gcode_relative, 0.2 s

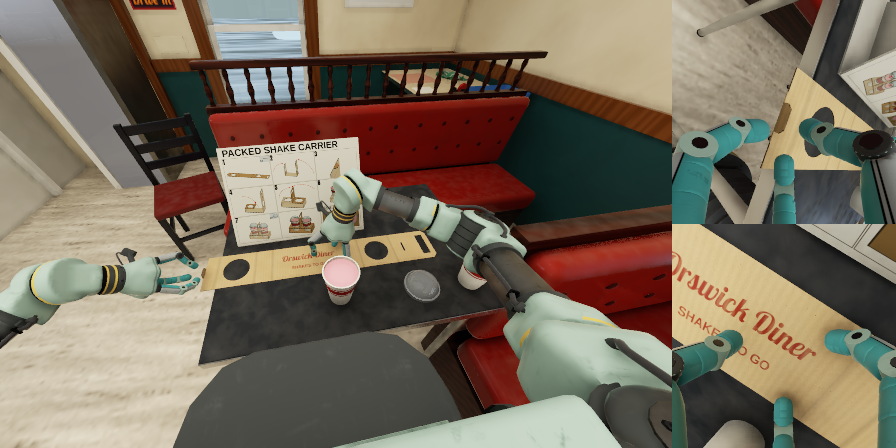R 523 -65 23, 0 25 -97, 0 -97 -25, 75, tips 0 -46 146, 39 23 147, -40 22 147. L 503 321 35, 44 -54 -72, 71 -28 65, 29, tips 0 23 147, 19 -11 147, -20 -11 147. Base. Camera 105 -12 566, 70 -12 -71, -17 -99 0

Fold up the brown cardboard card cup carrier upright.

T1 G91 G1 X0.2 Y-1.1 Z1.1 A2.8 B0.0 C-0.1 S75.1
T1 M100 (index) 0.1 0.0 -1.3
T2 G91 G1 X-5.3 Y4.8 Z-4.7 A-4.0 B-5.7 C-2.9 S29.2
